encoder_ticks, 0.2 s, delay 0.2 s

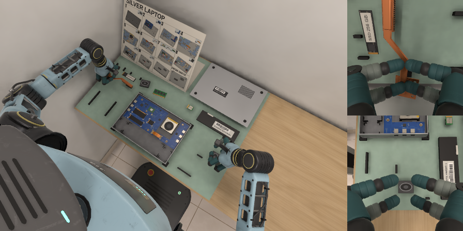R joints -4 32 -12 117 59 -90 27, 366 -157 116, 0 50 -86, 100 0 0, 16, tips 19 -16 109, 19 16 109, -19 16 109, -19 -16 109. L joints 8 53 -16 83 54 -81 3, 421 457 47, 0 0 -100, -100 0 0, 0, tips 19 7 108, 19 -9 109, -19 -6 105, -19 5 107. Torso joints 811. Base. Camera 191 -127 916, 25 22 -94, 55 -83 -5
2006,2414,1913,3377,2717,1024,2358,16,19,-16,109,19,16,109,-19,16,109,-19,-16,109,2138,2653,1870,2987,2664,1129,2084,0,19,7,108,19,-9,109,-19,-6,105,-19,5,107,811,0,0,2048

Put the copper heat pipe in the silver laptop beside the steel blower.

2006,2414,1914,3377,2717,1024,2358,16,19,-16,109,19,16,109,-19,16,109,-19,-16,109,2083,2623,1853,3143,2604,1128,2236,0,19,-1,102,19,6,94,-19,0,100,-19,-5,98,811,0,0,2048
